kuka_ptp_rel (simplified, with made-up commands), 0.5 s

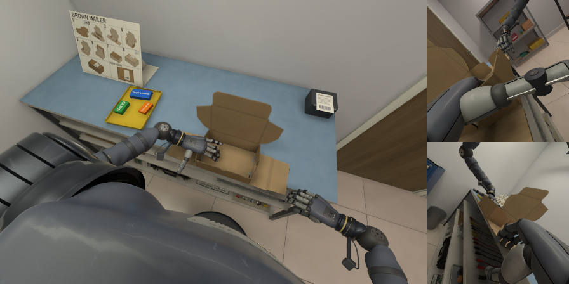R joints -13 39 -11 89 118 -67 -107, 337 -199 797, 12 60 -79, 15 78 61, 48, tips 15 15 124, 21 78 125, 4 79 125, -12 79 122, -27 81 109. L joints -6 41 -18 94 104 -59 -91, 369 190 793, 9 -41 -91, -18 89 -42, 81, tips 122 -2 32, 21 -97 126, 4 -99 124, -12 -99 122, -38 -123 85. Torso joints 770. Base. Head 26 60. Camera 109 27 1465, 45 22 -87, 44 -90 0

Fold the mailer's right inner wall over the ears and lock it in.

R: PTP_REL {A1 8.57, A2 -5.35, A3 -5.62, A4 -17.07, A5 -2.78, A6 -10.14, A7 -10.33}
R: GRIP(47.9)
L: PTP_REL {A1 -0.02, A2 0.00, A3 -0.04, A4 0.11, A5 -0.09, A6 0.08, A7 0.09}
L: GRIP(66.3)
